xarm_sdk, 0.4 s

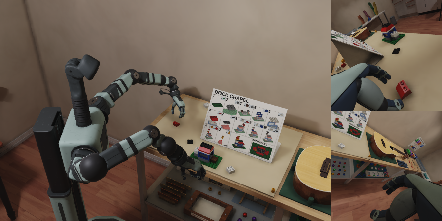R 513 -269 333, -1 -1 -100, 100 8 -1, 45, tips 12 10 104, 19 68 105, 5 68 105, -8 34 55. L 477 500 72, -20 -23 -95, -76 65 0, 46, tips 13 -10 104, 20 -68 105, 5 -69 105, -9 -34 56. Base. Camera 427 -1229 1335, -1 81 -58, 100 -1 -2
right.set_servo_cartesian([513.0, -269.2, 333.3, -179.7, 0.3, 94.8])
right.set_gripper_position(476)
right.move_thumb(12.4, 10.4, 104.0)
right.move_index(19.5, 68.1, 105.3)
right.move_middle(4.9, 68.1, 105.2)
right.move_ring(-8.4, 33.5, 54.9)
left.set_servo_cartesian([477.0, 499.6, 71.6, 179.8, -17.8, -130.6])
left.set_gripper_position(487)
left.move_thumb(12.6, -9.8, 104.3)
left.move_index(19.6, -68.4, 105.3)
left.move_middle(5.5, -68.7, 105.1)
left.move_ring(-8.5, -33.8, 55.5)
base.move(0.0, 0.0, 0.0)

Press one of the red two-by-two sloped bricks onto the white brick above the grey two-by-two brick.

right.set_servo_cartesian([512.9, -269.1, 333.4, -179.7, 0.2, 94.8])
right.set_gripper_position(477)
right.move_thumb(12.4, 10.5, 104.0)
right.move_index(19.4, 68.9, 105.3)
right.move_middle(4.8, 68.8, 105.1)
right.move_ring(-8.4, 33.5, 54.3)
left.set_servo_cartesian([478.9, 492.1, 62.5, 179.8, -17.8, -132.1])
left.set_gripper_position(491)
left.move_thumb(12.9, -9.2, 104.2)
left.move_middle(5.9, -69.3, 105.0)
left.move_ring(-8.5, -33.8, 55.6)
base.move(0.3, 0.0, 0.0)
